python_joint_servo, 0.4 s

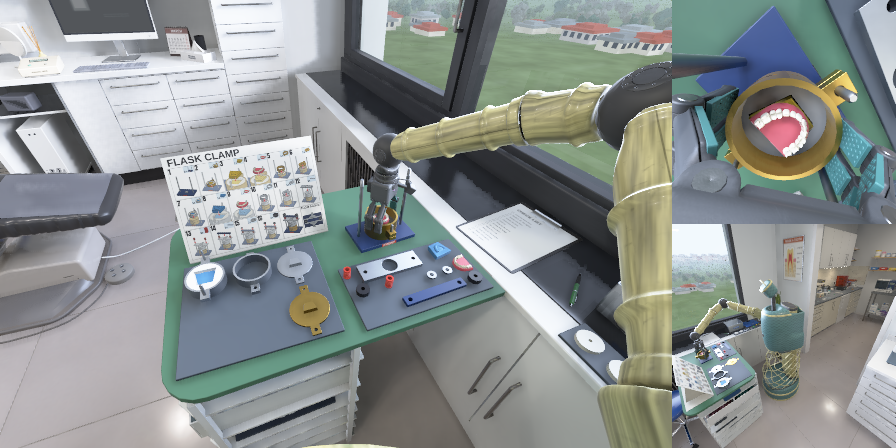R joints 114 30 44 86 -64 -61 -14, 849 -213 61, 0 0 -100, -81 59 0, 98. Torso joints 543. Base. Head -5 40. Camera 135 -9 656, 76 -7 -64, -9 -100 0
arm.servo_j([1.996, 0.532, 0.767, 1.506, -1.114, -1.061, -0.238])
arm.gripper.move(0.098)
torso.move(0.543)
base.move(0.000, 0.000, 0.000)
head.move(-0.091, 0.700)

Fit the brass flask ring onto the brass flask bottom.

arm.servo_j([1.994, 0.530, 0.767, 1.504, -1.113, -1.060, -0.239])
arm.gripper.move(0.112)
head.move(-0.093, 0.700)
